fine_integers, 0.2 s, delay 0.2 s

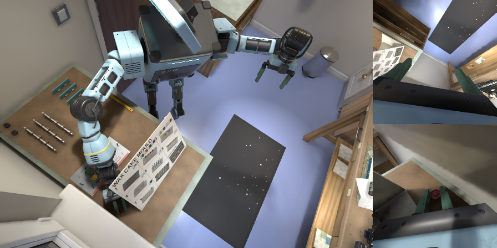R 703 -458 872, 86 3 -51, 6 -100 5, 24. L 402 325 1279, 29 -17 -94, 51 86 0, 110. Base. Camera 746 -341 1974, -32 28 -90, 32 93 18
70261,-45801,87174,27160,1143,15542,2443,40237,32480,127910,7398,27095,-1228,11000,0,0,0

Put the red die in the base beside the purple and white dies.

68808,-46586,87876,27145,1241,15671,1405,40239,32478,127911,7399,27095,-1227,11000,-4,-2,0
